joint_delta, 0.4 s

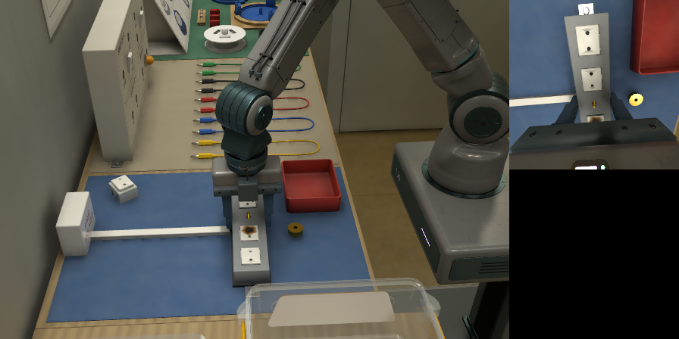R joints 16 34 48 106 -31 54 -42, 512 166 29, -1 -1 -100, -100 2 1, 56. Torso joints 436. Base. Camera 552 948 718, -5 -80 -60, -100 7 -1

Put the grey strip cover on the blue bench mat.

R520477527479523542497490 B500500500
